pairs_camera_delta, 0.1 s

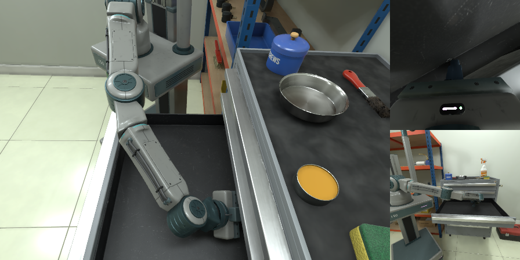R 150 231 628, 75 19 63, 0 -96 29, 0. Camera 634, 6 -67 -74

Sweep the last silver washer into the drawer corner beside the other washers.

position x=+0 y=+1 z=+0 rotation rx=+0.0 ry=+0.0 rz=+0.1
